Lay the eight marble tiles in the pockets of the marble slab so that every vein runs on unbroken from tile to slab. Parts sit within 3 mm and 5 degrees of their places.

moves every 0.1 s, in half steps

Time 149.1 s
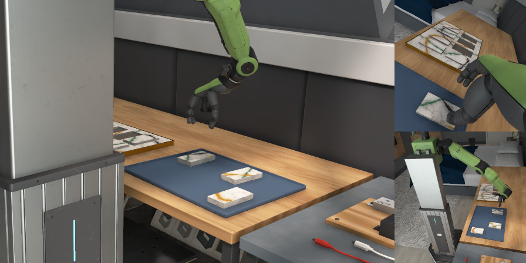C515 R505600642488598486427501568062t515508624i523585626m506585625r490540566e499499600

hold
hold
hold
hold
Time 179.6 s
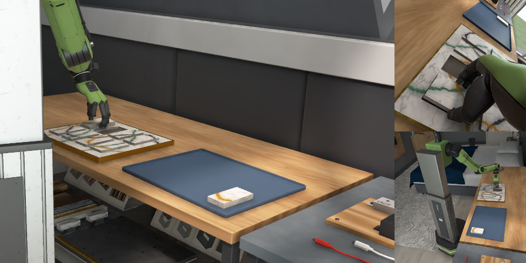C515 R418621710498599510572509431049t515513624i524577626m507577625r490543555e411553652

R499502494
R502502496
R502502496
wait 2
Rt501525495i499489498m499489497
R500502498t500501500i500501500m500500501
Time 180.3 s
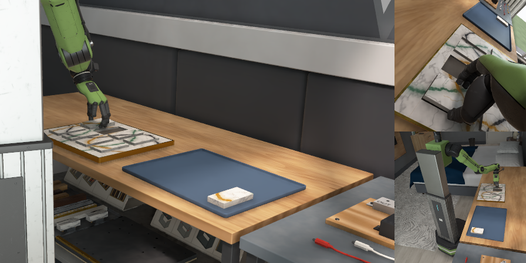C515 R419621710498599510572508431050t515512624i524577625m507577625r490543555e411553652

Rt500499500i500502500m500502500
R498502500t500498500i500503500m500503500
R494502503t500498500i500504500m500505500
R491500507502500502500t500494499i500508500m500510500r500499503
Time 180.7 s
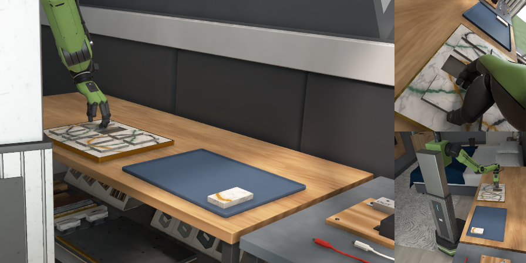C515 R418621710497600510572509431055t516509624i524580625m507579625r490543555e411552653

R493498507t500496500i500507500m500511501r500499505
R497494504t500499500i499503500m499510501r500499505
R498474502500500498500t500502501m499507501r500499505
R500456502504500498500t500503500m499501500r500499505
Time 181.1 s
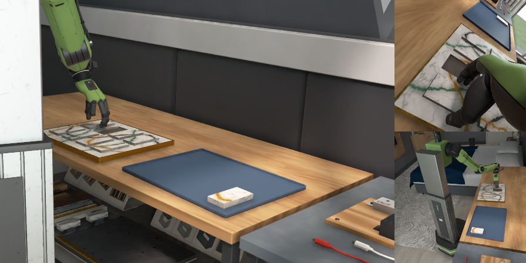C515 R417619711497599510572509431067t515506624i524586626m506590626r490542561e411552653

R504454500517498494500m500496500r500499504
R512458497530492494500m500495500r500499503
R530458496530480494500
R548458500523470491500
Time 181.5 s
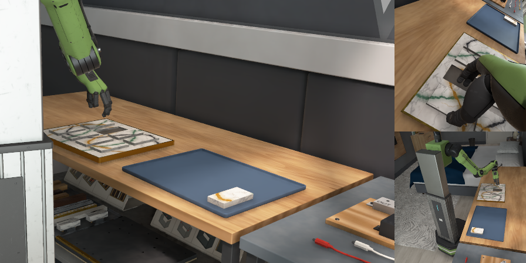C515 R421609711500596527577517439063t515508624i523585626m506586626r490540565e420558644

R559480489507460489500
R563502470490452487500
R561514456482450486500
R557514453480452484500
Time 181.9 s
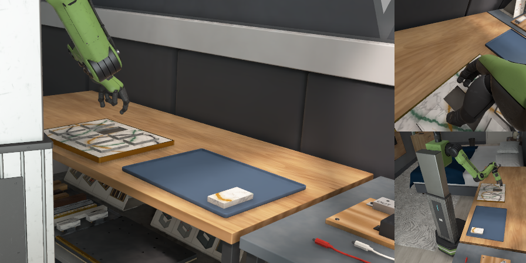C515 R434607706500597524594509468063t515508624i523585626m506586626r490540566e435559633

R550512450478452485500
R545510452478454487500
R537506457478456487500
R532502464480460488500
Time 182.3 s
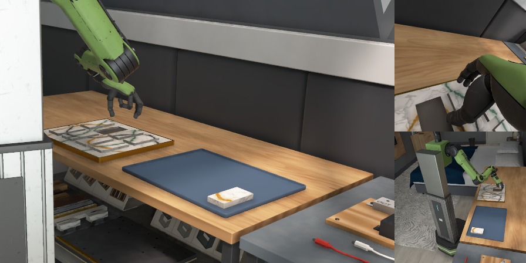C515 R444610695504600509600495502063t515508624i523585626m506586626r490540566e448556623

R523498475485470490500
R514496484489482493500
R505498493496490497500
hold
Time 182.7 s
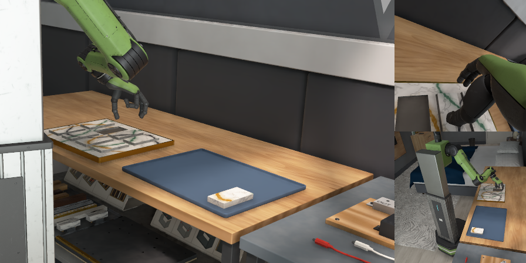C515 R447609691509600502598491518063t515508624i523585626m506586626r490540566e453554620

hold
hold
B500500498
B500500492
B499500482
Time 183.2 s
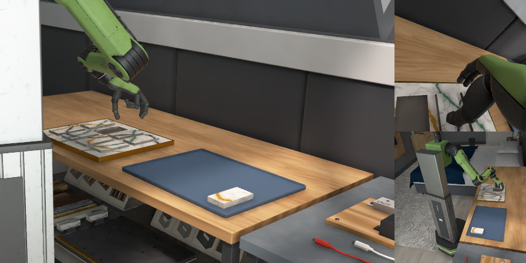C515 R449609690509600502598491518063t515508624i523585626m506586626r490540566e453554619

B498500472
R502500498 B498500462
B498500454
B497500446
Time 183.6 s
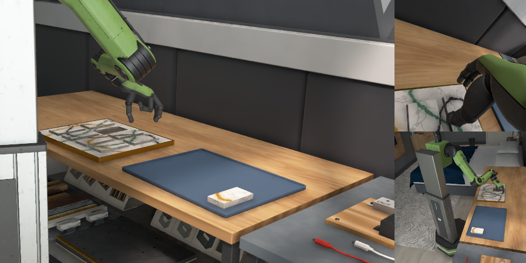C515 R462609681509600501599491508063t515508624i523585626m506586626r490540566e459554609

R500500498 B497500440
B497500434
R501498497500502500500 B496500429
B496500424
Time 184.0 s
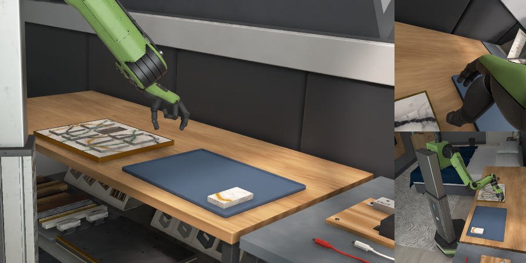C515 R484609660509600499599491488063t515508624i523585626m506586626r490540566e468554590

R500500500 B496500421
B496500420
B495500419
B496500418
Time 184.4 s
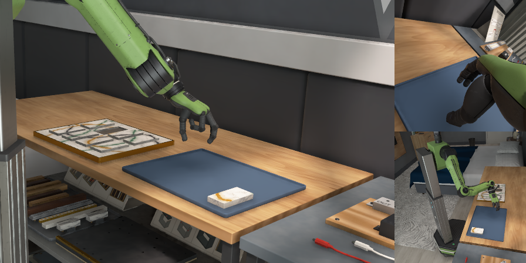C515 R505610629508600497593491464063t515508624i523585626m506586626r490540566e472554565

B496500420
B496500423
B496500428
B496500432
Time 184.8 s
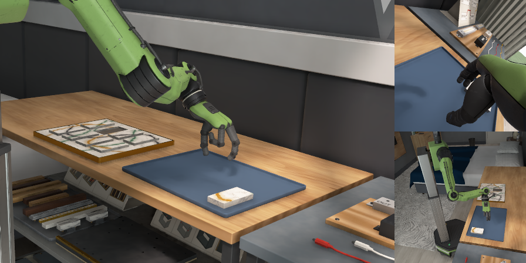C515 R518610595507600495582491444063t515508624i523585626m506586626r490540566e471554541

B497500438
B497500444
B497500452
B498500461
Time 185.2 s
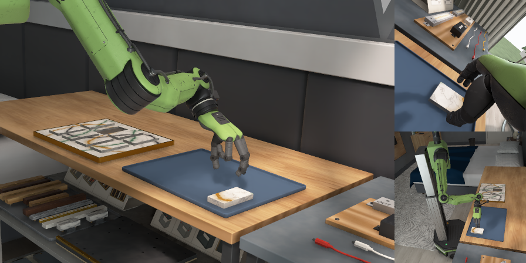C515 R522610568506600494571491430063t515508624i523585626m506586626r490540566e466554523

R499498502 B499500469
B499500479
B499500489
R499498502500498500500
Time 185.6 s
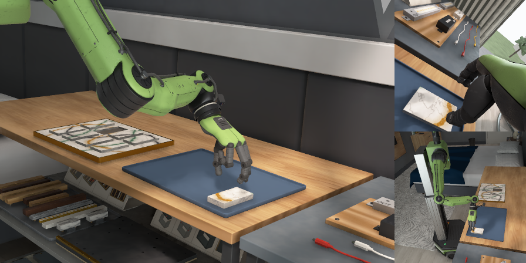C515 R522609558506600493566491426063t515508624i523585626m506586626r490540566e464554517

hold
hold
hold
R502514510503500503500t500497500i500503500m500502500 B500500500
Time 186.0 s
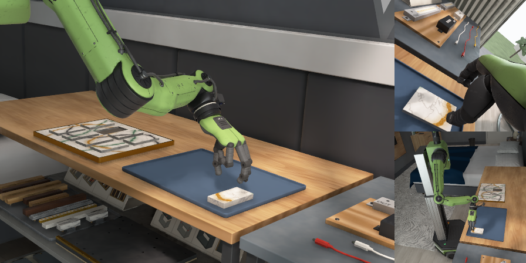C515 R522609558506600493567491426063t515508624i523585626m506586626r490540566e464554516

R504532521506498505500
R506542527507498508500
R506544525507498508500
R503542517506498505500
